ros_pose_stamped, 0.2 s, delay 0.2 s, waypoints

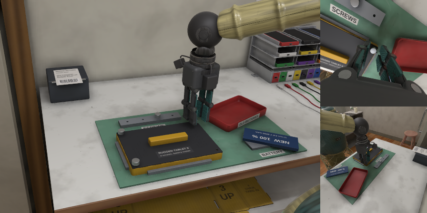R 701 -97 56, 0 0 -100, 19 -98 0, 28. Camera -31 285 513, 82 -31 -47, -33 -94 5
pose: {position: {x: 0.7012, y: -0.0971, z: 0.0562}, orientation: {x: -0.996, y: -0.094, z: 0.000, w: 0.001}}
gripper: {position: 0.0280}

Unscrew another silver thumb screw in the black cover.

pose: {position: {x: 0.7031, y: -0.0978, z: 0.0522}, orientation: {x: -0.953, y: 0.304, z: -0.001, w: 0.002}}
